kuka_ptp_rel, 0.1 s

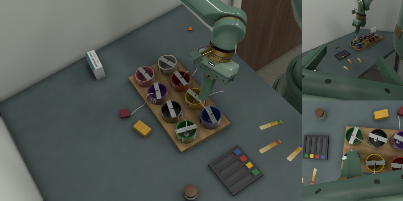R joints 62 73 -99 132 50 -86 126, 360 -341 142, 44 -20 -88, -41 -91 0, 0. L joints -30 21 3 129 123 -74 92, 250 112 231, 28 -96 -7, -87 -23 -43, 110. Torso joints 429. Camera 963 -206 1043, -51 -25 -83, -30 95 -10

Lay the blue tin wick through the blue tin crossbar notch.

R: PTP_REL {A1 -0.72, A2 1.12, A3 -0.37, A4 -3.01, A5 -2.45, A6 6.28, A7 -5.60}
